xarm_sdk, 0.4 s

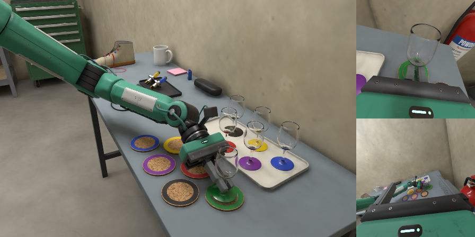R 517 -15 391, 45 89 -7, 86 -46 -23, 110. L 727 367 37, 77 -45 -44, -51 -86 0, 7. Camera 866 -92 468, -43 76 -48, 87 49 -1
right.set_servo_cartesian([516.8, -14.7, 391.3, -107.5, -76.1, -10.1])
right.set_gripper_position(850)
left.set_servo_cartesian([727.0, 367.2, 37.0, -179.9, -63.8, -30.5])
left.set_gripper_position(53)

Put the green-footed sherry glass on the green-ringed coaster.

right.set_servo_cartesian([516.9, -14.8, 391.3, -107.2, -76.1, -10.4])
left.set_servo_cartesian([728.3, 366.5, 31.5, -179.8, -63.8, -30.6])
left.set_gripper_position(0)
